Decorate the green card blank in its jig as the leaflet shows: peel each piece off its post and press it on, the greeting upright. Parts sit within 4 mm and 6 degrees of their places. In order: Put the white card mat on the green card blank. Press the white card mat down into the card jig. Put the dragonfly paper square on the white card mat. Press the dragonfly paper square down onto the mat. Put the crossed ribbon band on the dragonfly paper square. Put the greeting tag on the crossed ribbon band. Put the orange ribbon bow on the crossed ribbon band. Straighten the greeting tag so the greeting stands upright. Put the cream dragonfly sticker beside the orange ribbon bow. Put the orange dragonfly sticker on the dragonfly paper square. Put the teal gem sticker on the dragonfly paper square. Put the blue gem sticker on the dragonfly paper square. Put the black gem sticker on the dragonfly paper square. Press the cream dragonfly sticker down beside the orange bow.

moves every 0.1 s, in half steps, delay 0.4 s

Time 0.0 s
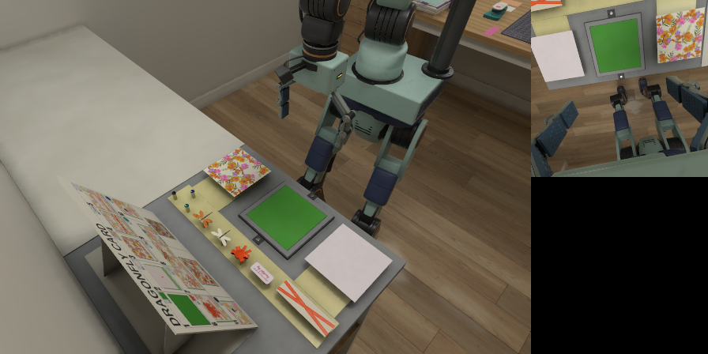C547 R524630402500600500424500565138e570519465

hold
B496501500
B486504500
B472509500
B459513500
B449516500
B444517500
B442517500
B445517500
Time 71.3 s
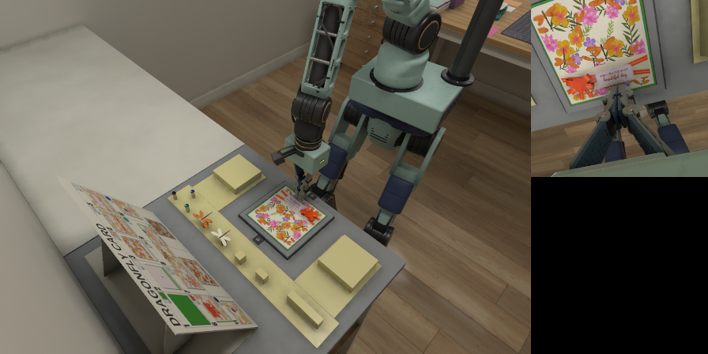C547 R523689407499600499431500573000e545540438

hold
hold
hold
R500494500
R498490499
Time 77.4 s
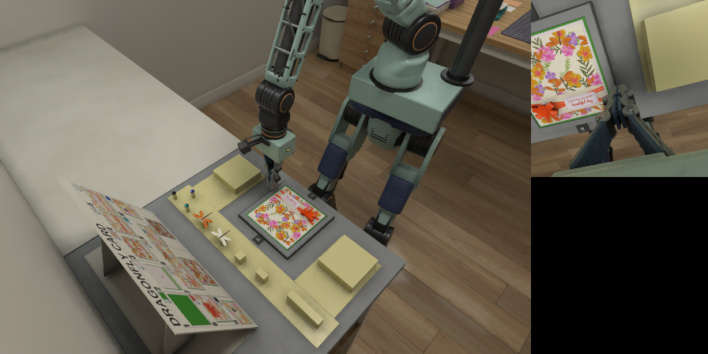C547 R504688416499600499431500573000e536542447

R514504487
R507500492
R504500493
R502500496
hold
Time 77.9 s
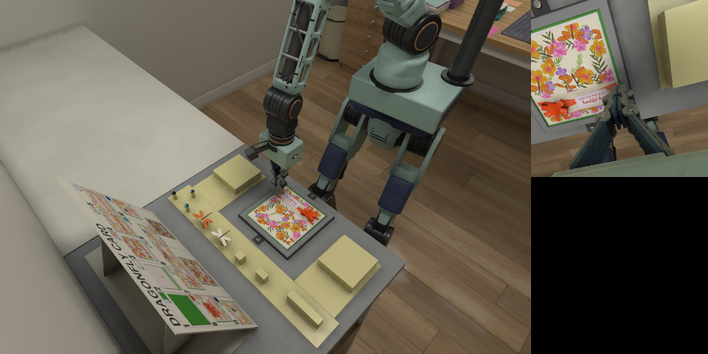C547 R509690412499600500431499573000e538543443

hold
hold
R501500498
hold
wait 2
R504500497
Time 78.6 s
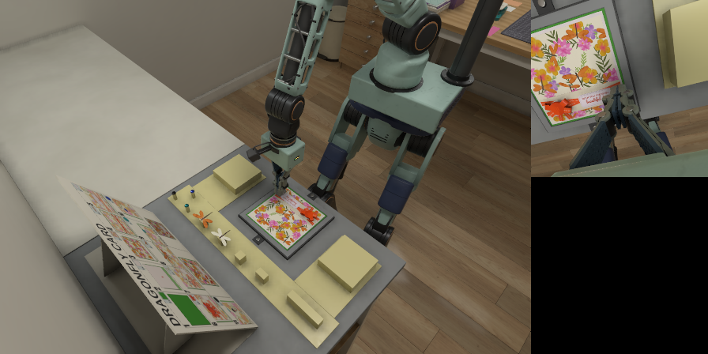C547 R509690411499600500431500573000e539543443

R505500496
R506500494
R507500492
hold
hold
hold
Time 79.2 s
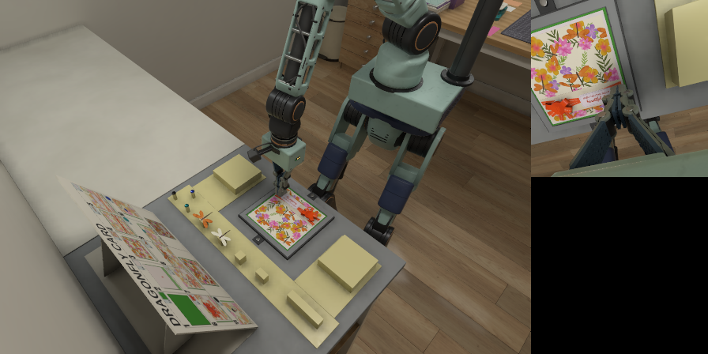C547 R510689410499600500431500573000e539543442

R499500502500502500500
R496498503
hold
R497502501
R499506502
R499508502
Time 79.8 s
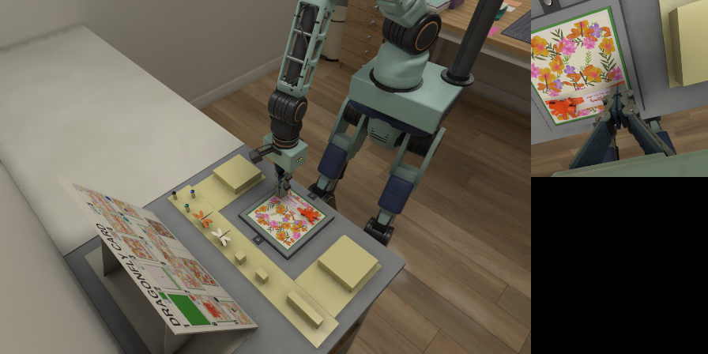C547 R510689410499600500432500573000e539542442

hold
hold
R500506500
R500508500
hold
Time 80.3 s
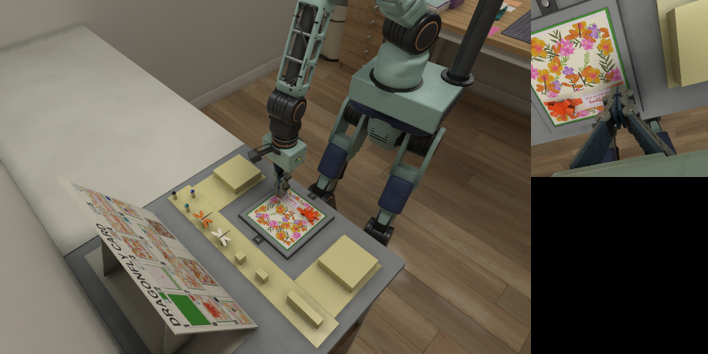C547 R510690410499600500432500573000e539543442

hold
R500504500
R501502498
R505502496
R506502494
R505502496
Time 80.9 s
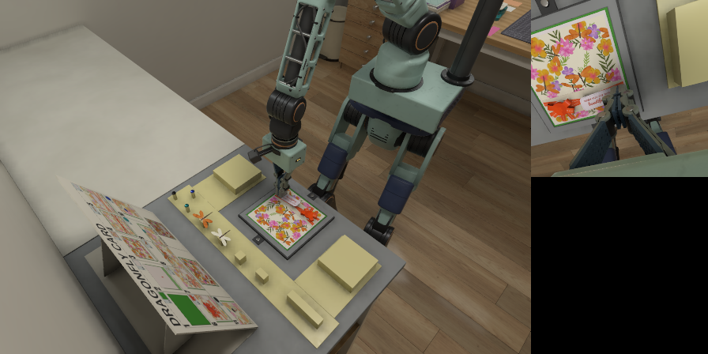C547 R510690410499600500432500573000e539543442

hold
hold
hold
hold
hold
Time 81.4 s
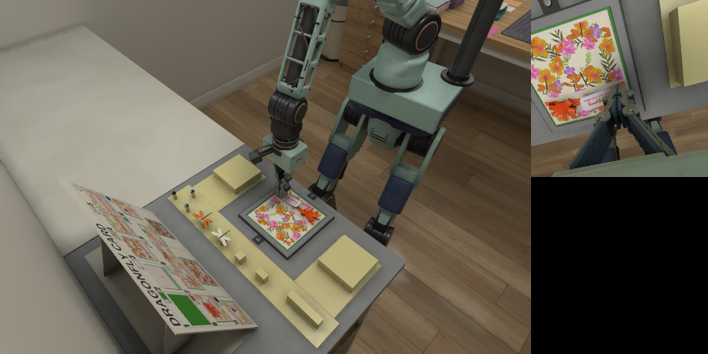C547 R511690409499600500432499573000e539543441

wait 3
R500500500
R499496502
R499492502
R499490502500494500500
R499492502500466500500
R496498503500436500500
R495500504500420500500
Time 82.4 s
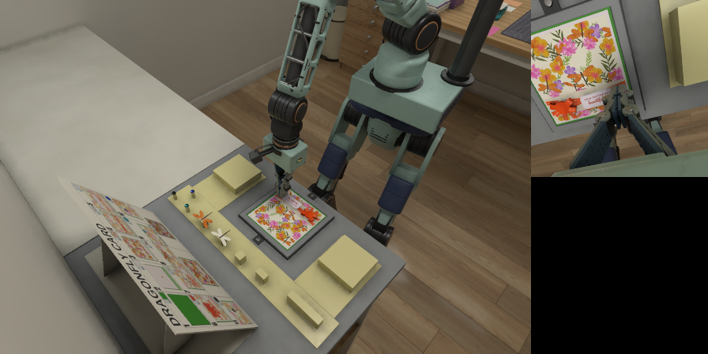C547 R511689409499600500432500573000e540542442

R495500504500416500500
R497500505500414500500
R498500504500414500500
R496500503501416498500
R495500504503416499500e473512533
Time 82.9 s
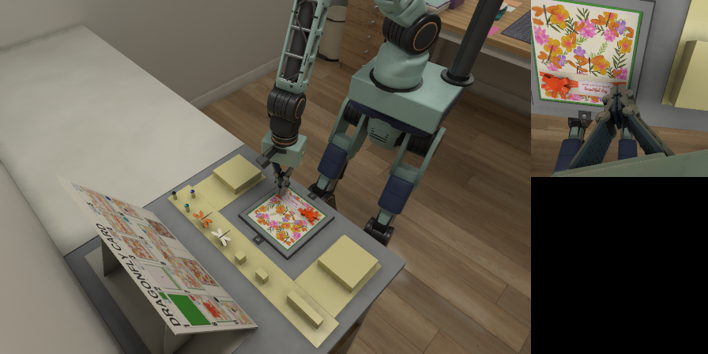C547 R510688410499600499406499533000e537542446

R495500504500418500500
R498500504500426500500
R499500502500454500500
hold
R500500500
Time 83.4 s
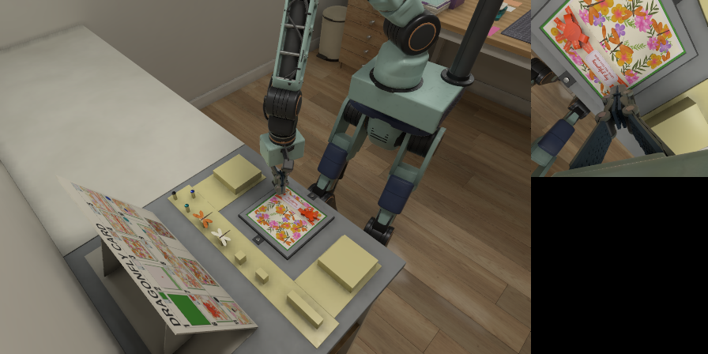C547 R509688411500600500411500454000e531545454

hold
R500502500
R500506500500500500500
R501510498
R504508497
R505506496
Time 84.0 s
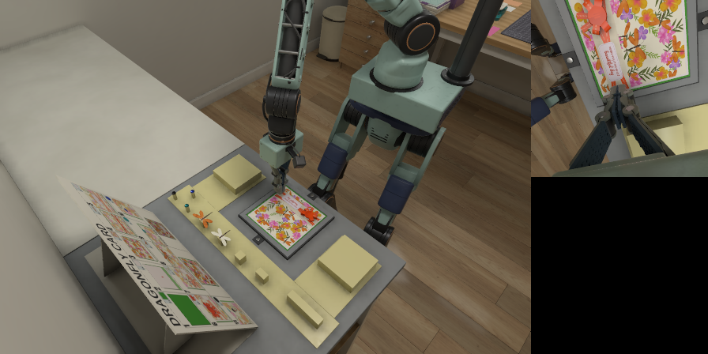C547 R509688411500600500427500432000e529546458

R506504494
R506502494
R506500494
R505498496
R502500496
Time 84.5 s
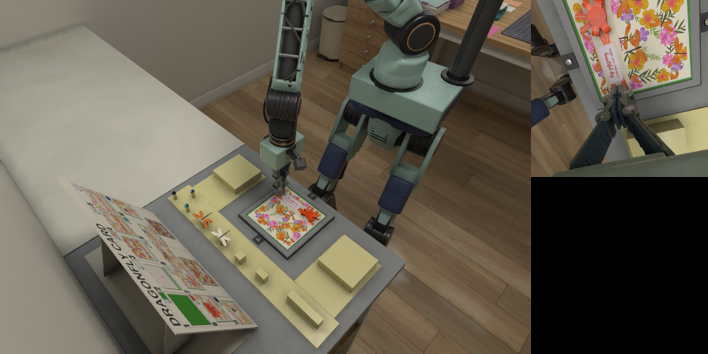C547 R509689411500600500427500432000e528547457

hold
R500500500
hold
hold
R501500498
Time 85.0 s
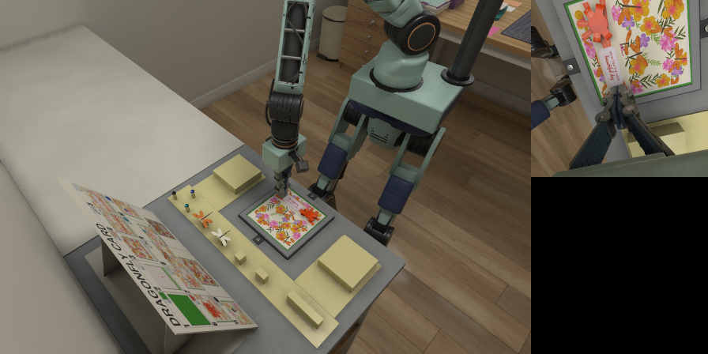C547 R510690409500600500427500432000e528547455

hold
R501500498
hold
R500494500
R505488496
R529490472
R550498450
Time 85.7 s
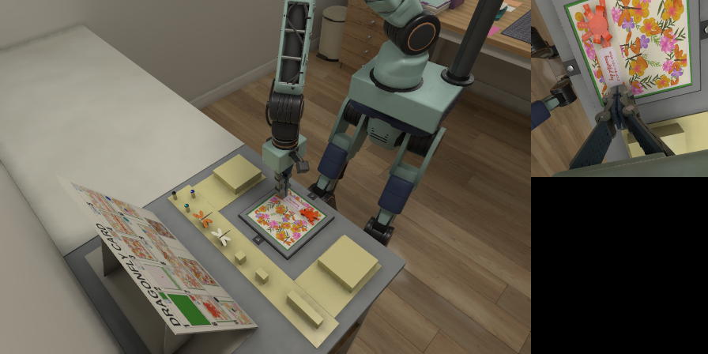C547 R511690409500600500427500432000e528547455

R540504460
R515508485
R499510502
R497508501
hold
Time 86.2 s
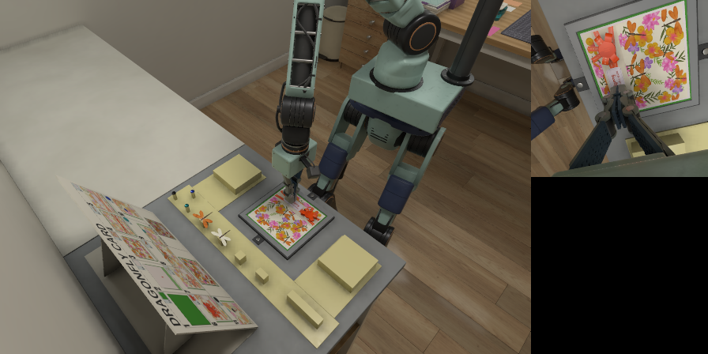C547 R518688401500600500427500431000e532546449

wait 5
R498502499
R496502503
R494500503
R494488506
R502478496
R531480467
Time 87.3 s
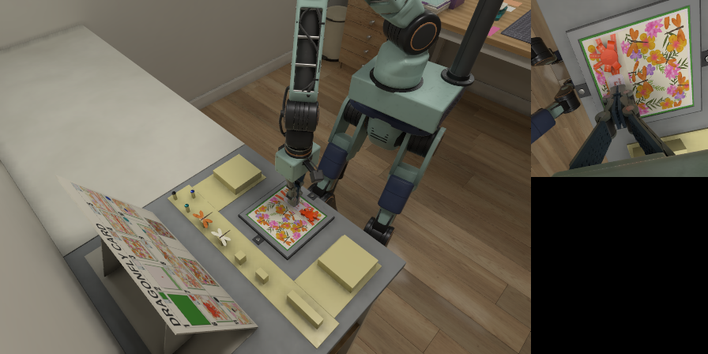C547 R518689402500600500427500432000e531547449

R557492437
R552500442
R531506469
R512504491
hold
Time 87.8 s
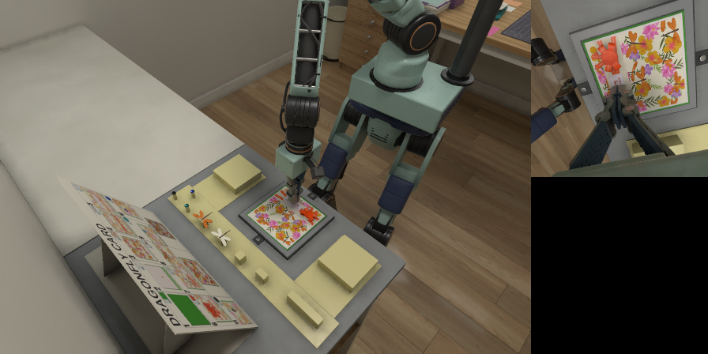C547 R520686400500600499427499432000e533545449

R500500500
hold
hold
R502504501
R504508502
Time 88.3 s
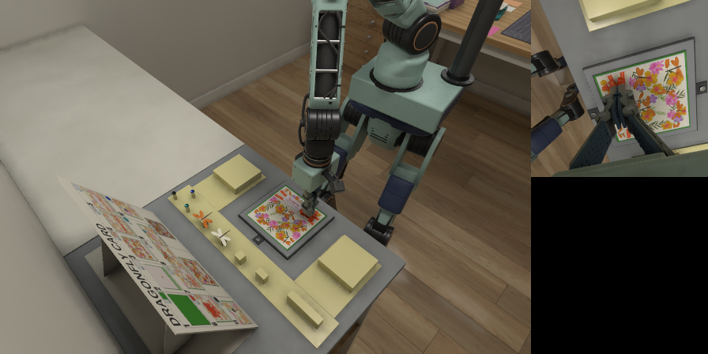C547 R527686391500600500427500432000e536545442

R502510501
R500508500
hold
hold
hold
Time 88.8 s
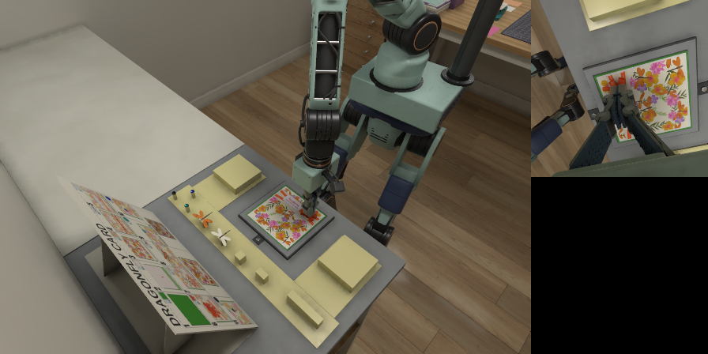C547 R528687391500600500427500432000e536546442

R500492500
R494480499500500500540
R464468487500500500540
R429464475501500498540
R400476466501500498540e455536521
R387492462498500499529
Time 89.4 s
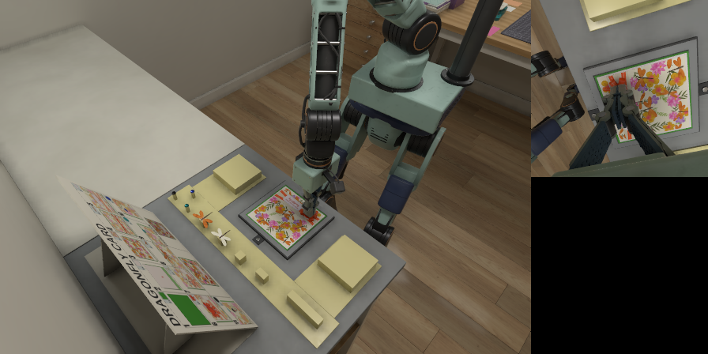C547 R528687391500600500427500432000e536546442

R380500458
R378498457
R382498457
R388498460
R406500468
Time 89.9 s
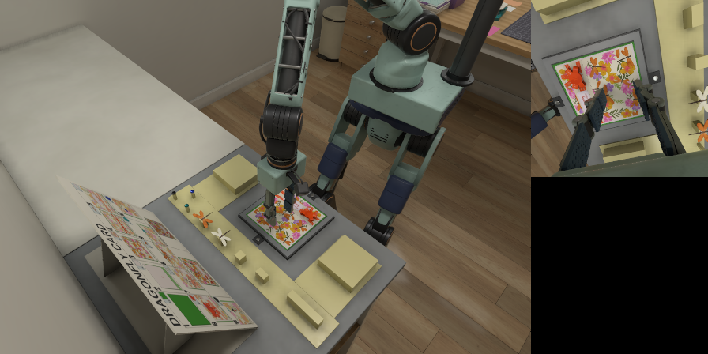C547 R501681383501600499427500432050e525555446

R435500477
R466500486
hold
hold
hold
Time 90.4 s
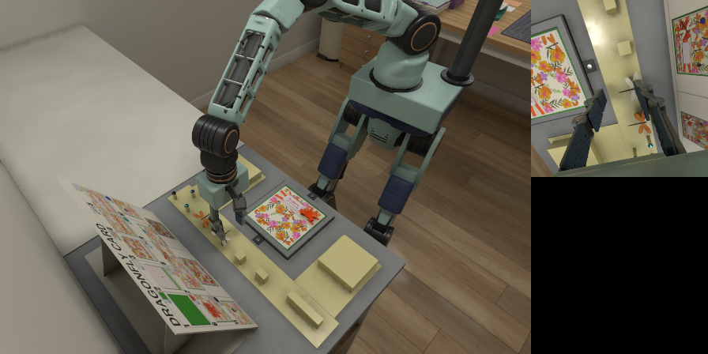C547 R474680374501600500427501432050e518573440

R500512500
R499522502
R501522503
R502514501
R500506500499500502500
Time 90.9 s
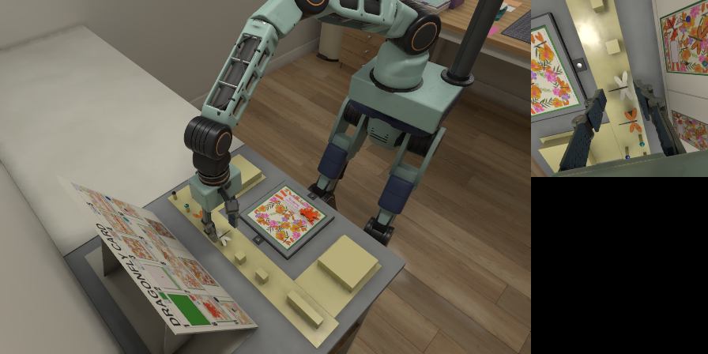C547 R473681374500600499427500432050e517573439

R500502500
hold
R500498500500500500492
hold
hold
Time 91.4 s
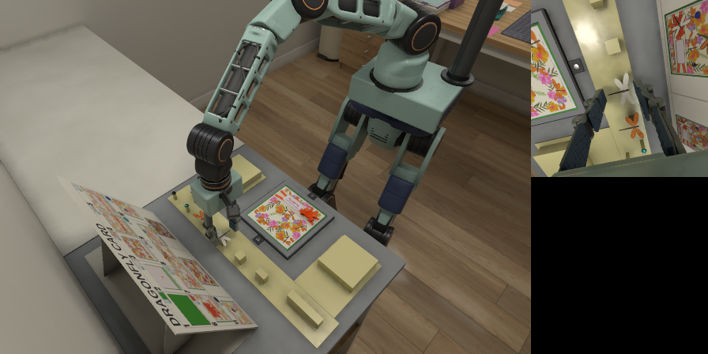C547 R473685374500600499427499432050e517575439

hold
R500500500500500500494
hold
hold
hold
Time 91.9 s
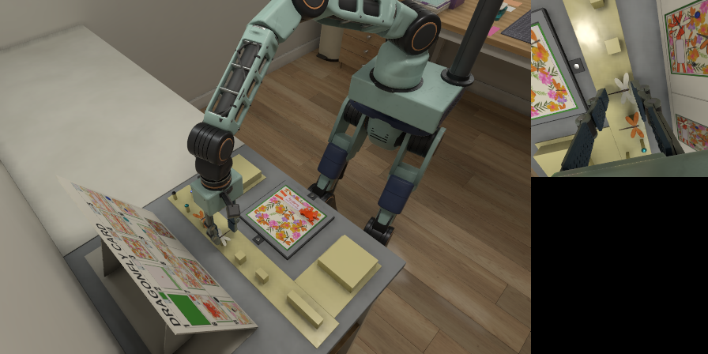C547 R473684374500600499427499432042e517574439

hold
R500490500
R504480500500502500500
R521474507500512500500
R544480515500524500500
R578492524500542500500
